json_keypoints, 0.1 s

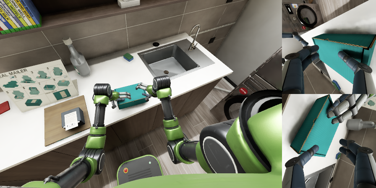R 558 -142 1062, 60 53 -60, 38 48 79, 53, tips 0 -36 145, 12 35 147, -12 34 147. L 556 -29 1017, 10 -73 -67, 26 67 -69, 49, tips 0 32 145, 12 -34 147, -12 -34 146. Base. Camera 100 -17 1743, 53 -14 -84, -26 -97 0
{"right": {"points": [486.5, -204.9, 1134.3, 544.5, -159.3, 1032.8, 572.2, -124.3, 1090.8], "thumb": [0.0, -35.5, 145.3], "index": [11.5, 35.0, 147.1], "middle": [-11.5, 34.4, 146.6]}, "left": {"points": [543.4, 59.2, 1097.7, 564.7, -5.7, 993.1, 546.5, -52.1, 1041.1], "thumb": [0.0, 32.3, 144.6], "index": [11.5, -34.2, 146.5], "middle": [-11.5, -33.8, 146.5]}, "base": [0.0, 0.0, 0.000]}

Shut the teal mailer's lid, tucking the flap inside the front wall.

{"right": {"points": [558.4, -242.9, 1143.2, 594.8, -183.6, 1038.8, 605.5, -137.6, 1094.0], "thumb": [0.0, -35.3, 145.3], "index": [11.5, 34.7, 147.1], "middle": [-11.5, 34.1, 146.5]}, "left": {"points": [542.6, 57.5, 1086.9, 563.7, -5.7, 980.3, 544.4, -55.8, 1032.5], "thumb": [0.0, 38.1, 145.9], "index": [11.5, -34.5, 146.5], "middle": [-11.5, -33.8, 146.3]}, "base": [0.0, 0.1, -0.001]}
